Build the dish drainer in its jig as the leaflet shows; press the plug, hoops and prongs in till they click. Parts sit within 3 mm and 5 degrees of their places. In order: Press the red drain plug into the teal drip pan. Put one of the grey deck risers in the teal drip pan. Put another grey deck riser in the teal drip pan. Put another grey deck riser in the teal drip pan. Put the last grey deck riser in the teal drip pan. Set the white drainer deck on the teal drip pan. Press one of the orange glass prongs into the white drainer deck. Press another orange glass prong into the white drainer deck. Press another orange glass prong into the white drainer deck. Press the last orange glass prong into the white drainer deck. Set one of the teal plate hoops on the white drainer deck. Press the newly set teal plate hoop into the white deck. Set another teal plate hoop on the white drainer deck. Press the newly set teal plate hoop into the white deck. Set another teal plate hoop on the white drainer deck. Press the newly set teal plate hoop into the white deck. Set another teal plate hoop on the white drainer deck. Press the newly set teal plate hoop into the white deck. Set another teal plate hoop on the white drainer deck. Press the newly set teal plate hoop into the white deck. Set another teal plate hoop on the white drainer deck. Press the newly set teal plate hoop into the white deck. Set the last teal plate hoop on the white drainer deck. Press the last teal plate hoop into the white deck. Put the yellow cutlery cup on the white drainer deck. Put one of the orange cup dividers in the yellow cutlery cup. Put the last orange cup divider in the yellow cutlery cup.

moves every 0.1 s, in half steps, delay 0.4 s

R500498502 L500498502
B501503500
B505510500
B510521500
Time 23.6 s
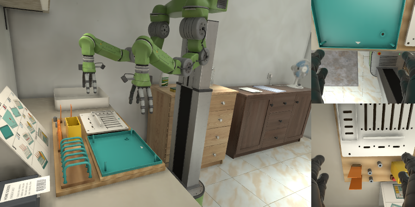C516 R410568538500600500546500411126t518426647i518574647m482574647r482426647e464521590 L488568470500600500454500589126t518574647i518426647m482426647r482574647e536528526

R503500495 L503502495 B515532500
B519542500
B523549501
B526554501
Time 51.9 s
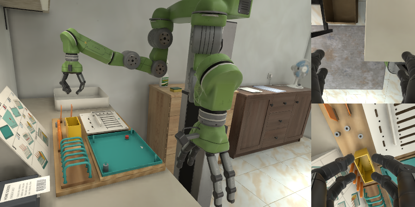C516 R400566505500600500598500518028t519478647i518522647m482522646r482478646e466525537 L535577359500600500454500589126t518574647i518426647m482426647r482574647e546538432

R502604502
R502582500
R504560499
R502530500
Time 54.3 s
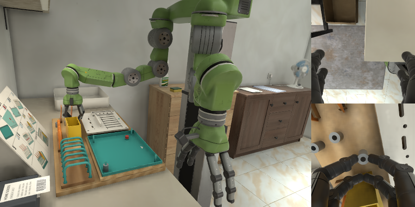C516 R399602506500600500598500521013t519486646i518515646m482506642r482494642e468546540 L535577359500600500454500589126t518574647i518426647m482426647r482574647e546538432

R603470485502520498500t500507498i500490497m500501501r500499501
R611488482502522498500t500506498i500492497m500502501r500497501
R612496481499522496500t500505498i500493498m500503501r500496501
R612500481499522496500t500504498i500494498m500505501r500495501
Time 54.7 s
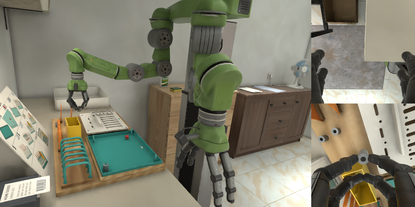C516 R410584504499600500599501513013t519486647i518515646m482507643r482493643e476541541 L535577359500600500454500589126t518574647i518426647m482426647r482574647e546538432

R612502481500522498500t500503498i500496498m500505501r500496501
R612502481502522498500t500503499r500497501
R613500483501522496500t500505498i500492497m500499499r500501499
R613500483499522496500t500508497i500487495m500493497r500507497
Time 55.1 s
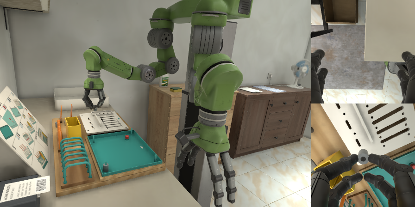C516 R433583500499600500600501498014t519485647i518516647m482510644r482489645e491544546 L535577359500600500454500589126t518574647i518426647m482426647r482574647e546538432

R612502481500522498500t500510497i500486495m500491497r500509497
R607508483500522498500i500486495
R595518487500518498500t500510496r500503499
R564532492499512496500t500508497i500488496m500499500r500501500
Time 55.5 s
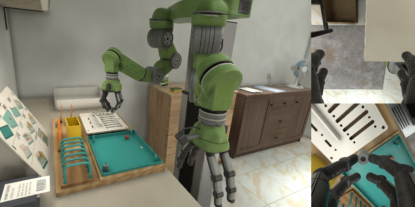C516 R456583496499600500598501482014t519485646i518516646m482511644r482489644e502546553 L535577359500600500454500589126t518574647i518426647m482426647r482574647e546538432

R528540499t500506498i500491497m500502501r500498501e504524509
R506528501t500505498i500492498m500504501r500496501e503512504
Rt500504498i500494498m500505501r500495501
R502500502500500500500t500503499i500495499m500505502
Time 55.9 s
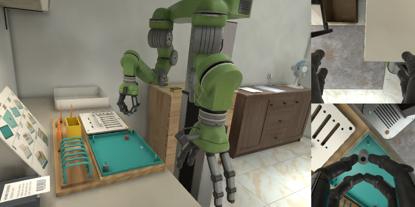C516 R473585493499600500596501471013t519486647i518516646m482507643r482493643e506549557 L535577359500600500454500589126t518574647i518426647m482426647r482574647e546538432

Rr500497501
Rt500506498i500491497m500498500r500501500
Rm500497499r500502500
hold
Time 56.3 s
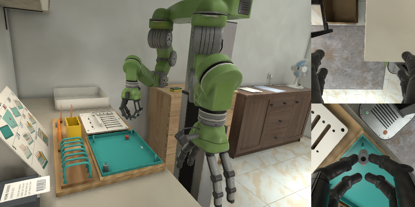C516 R475590493500600500595500470014t519485647i518516647m482512644r482489644e506553558 L535577359500600500454500589126t518574647i518426647m482426647r482574647e546538432

R501500504t500505498i500492498
Ri500493498m500501500r500499500
Rt500504498i500494498m500502500r500498500
R500500502m500503501
hold
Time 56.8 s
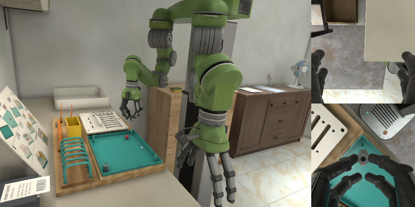C516 R475590493500600500595500470014t519486647i518516647m482510644r482490645e506553558 L535578359500600500454500589126t518574647i518426647m482426647r482574647e546538432

Rt500506498i500491497m500498500r500502500
R501508504t500508497i500489496m500495498r500505499
R499522504500500498500r500505498e503510506
R499534504r500503499e503512506
R499538504498500498500t500507498i500490496r500500499e503516508
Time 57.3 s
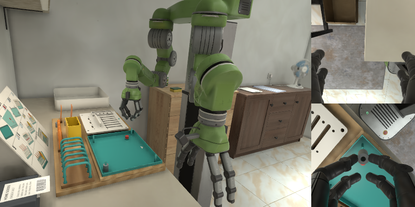C516 R475590493500600500595500470014t519485646i518516647m482512645r482488645e506553558 L535578359500600500454500589126t518574647i518426647m482426647r482574647e546538432

R499536504498500498500t500506498i500491497m500501501r500498501
R499530504
R500532502i500492497m500502501r500498501
R500542502t500505499i500493498m500502501r500498501
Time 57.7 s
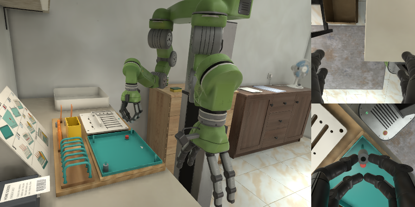C516 R475594493501600500595499470014t519486646i518516647m482508643r482493643e506554559 L535578359500600500454500589126t518574647i518426647m482426647r482574647e546538432

R500546502m500503501r500498501
R500542502t500504499i500494498r500498501
R501532504i500495498m500503500r500497500
Rt500503499m500503501r500497501
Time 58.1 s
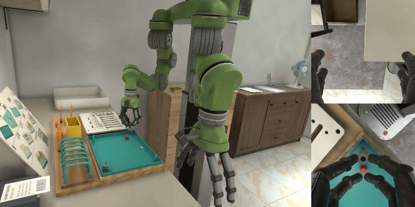C516 R475603493502600500595498470014t519486647i518516647m482509644r482491644e507559560 L535577359500600500454500589126t518574647i518426647m482426647r482574647e546538432

Ri500496499r500497501
Ri500495499r500499501
Rm500499500
Rt500502499i500497499m500499500
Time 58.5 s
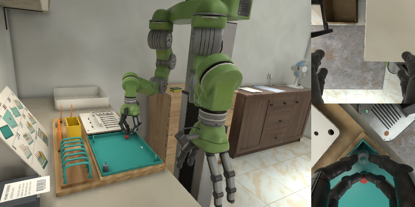C516 R475611493502600500595498470014t519486647i518516647m482512645r482488645e507563561 L535578359500600500454500589126t518574647i518426647m482426647r482574647e546538432

R502496502t500499500i500500499m500500499
Ri500501500m500502500r500499500
R501496504t500498500i500502500m500503500r500498500
Rt500498500i500502500m500503501r500497500
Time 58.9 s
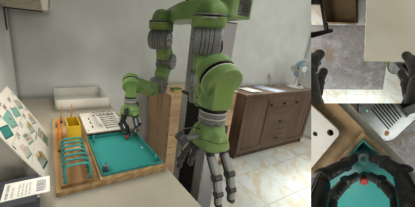C516 R475611493502600500595498470015t519486647i518517647m482513646r482486646e507563561 L535578359500600500454500589126t518574647i518426647m482426647r482574647e546538432

R500498502t500497500i500503500m500504501r500497500
Rt500492500i500504500m500506501r500494500
hold
R499484504t500493499
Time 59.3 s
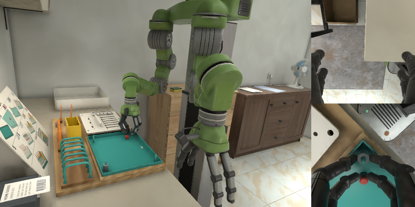C516 R475610493502600500595498470018t519484647i518518647m482515645r482485646e507562561 L535578359500600500454500589126t518574647i518426647m482426647r482574647e546538432

R497456505t500494500m500502500r500498501
R483430507500494500500t500498500
R459414511500486500500t500502500
R430424517500476500500
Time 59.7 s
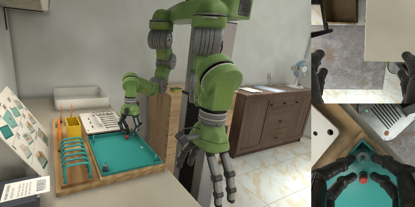C516 R475610493502600500595498470025t518480646i518521647m482520647r482480646e507562561 L535578359500600500454500589126t518574647i518426647m482426647r482574647e546538432

R407452523500468500500t500502500
R391480528502462502500
R385494529500460502500
R383500529500460502500
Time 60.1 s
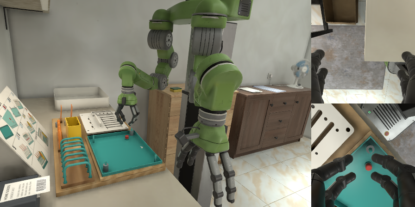C516 R467594495502600499598498479029t518477646i518522647m482522647r482478647e506553557 L535577359500600500454500589126t518574647i518426647m482426647r482574647e546538432

R383502529501460504500
R383502529499460504500
R383502529499460504500
R383502529499460504500
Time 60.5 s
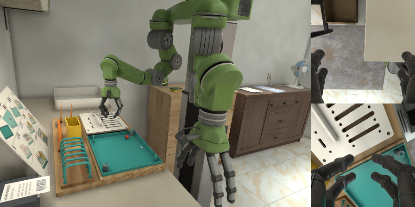C516 R443591500503600500600497506028t518478646i518522647m482522647r482478647e497548550 L535578359500600500454500589126t518574647i518426647m482426647r482574647e546538432

R383502529499460504500
R383502527499460504500
R383502527499462504500
R391514526499464504500
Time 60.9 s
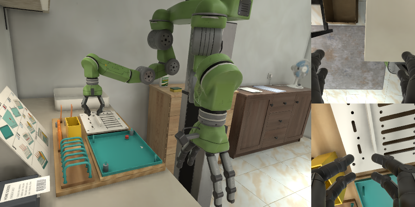C516 R422592505502600500595498531028t518478646i518522647m482522647r482478647e487545545 L535577359500600500454500589126t518574647i518426647m482426647r482574647e546538432

R405538524499468504500
R434554518499476504500
R467556510499488504500
R491542504
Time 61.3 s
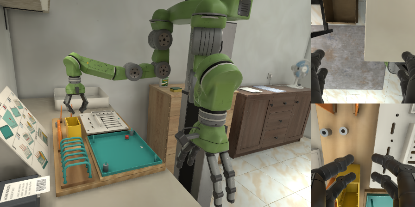C516 R396594511502600500581499559028t518478646i518522647m482522647r482478647e465540541 L535577359500600500454500589126t518574647i518426647m482426647r482574647e546538432

R500520500
hold
hold
R500500502
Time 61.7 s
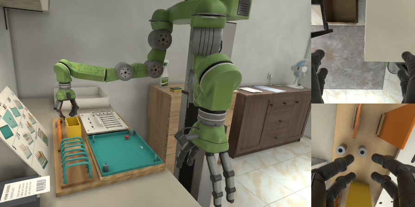C516 R386603513501600500574499567028t518478646i518522647m482522647r482478647e459541540 L535577359500600500454500589126t518574647i518426647m482426647r482574647e546538432

R500508502
R500520502
R502528500
R502528500
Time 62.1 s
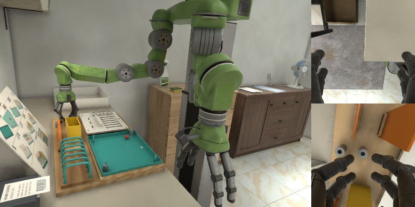C516 R386605513500600500574500567028t518478646i518522647m482522647r482478647e459543540 L535577359500600500454500589126t518574647i518426647m482426647r482574647e546538432

R502522502t500504500i500494499m500495500r500506499
R501512504
R501506504t500504500i500494500m500495500r500505500
R500502502t500504500i500495500m500495500r500504500
